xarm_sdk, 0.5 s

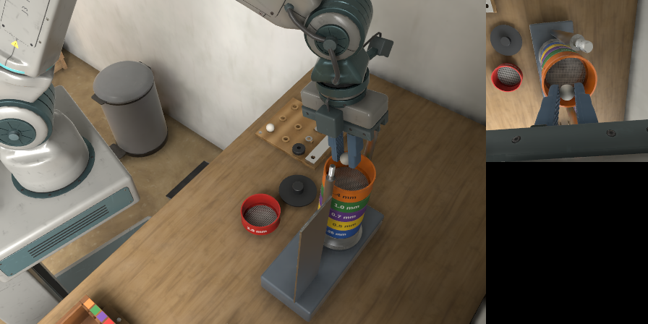R 421 -430 268, 4 -19 -98, 21 -96 19, 18. Base. Camera 58 -698 822, 33 51 -79, 80 -60 -5
arm.set_servo_cartesian([421.4, -429.8, 267.5, 169.0, 0.2, 12.6])
arm.set_gripper_position(142)
base.move(0.0, 0.0, 0.0)

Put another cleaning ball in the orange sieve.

arm.set_servo_cartesian([422.0, -436.5, 234.7, 169.0, 0.2, 12.6])
arm.set_gripper_position(116)
base.move(-0.2, 0.0, 0.0)
